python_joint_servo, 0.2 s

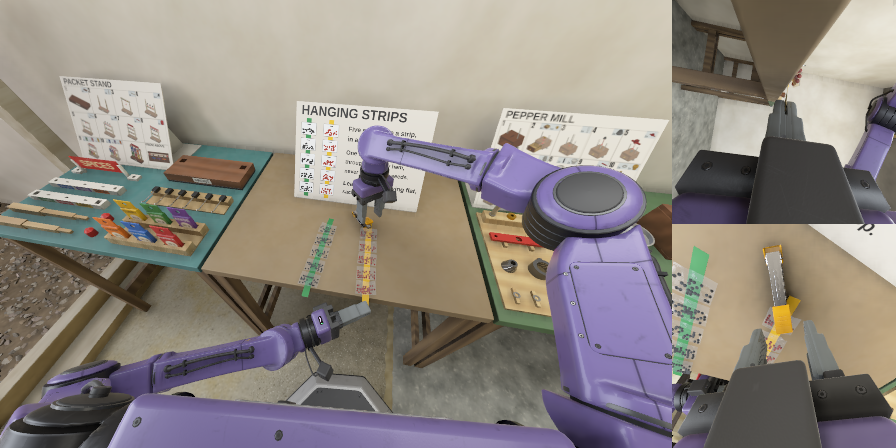R joints 110 13 63 69 -32 -98 47, 569 -62 832, -6 -4 -100, 52 -85 0, 46. L joints 11 50 111 131 -88 12 20, 323 -48 762, 44 -90 0, 1 1 100, 2. Torso joints 595. Base. Camera 127 6 1307, 64 4 -76, 7 -100 0
right.servo_j([1.929, 0.222, 1.094, 1.208, -0.551, -1.707, 0.815])
right.gripper.move(0.046)
left.servo_j([0.201, 0.879, 1.935, 2.287, -1.544, 0.209, 0.355])
left.gripper.move(0.002)
torso.move(0.595)
base.move(0.000, 0.000, 0.000)

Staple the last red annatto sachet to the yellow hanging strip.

right.servo_j([1.885, 0.224, 1.092, 1.216, -0.606, -1.660, 0.806])
left.servo_j([0.201, 0.880, 1.935, 2.288, -1.540, 0.209, 0.351])
left.gripper.move(0.000)
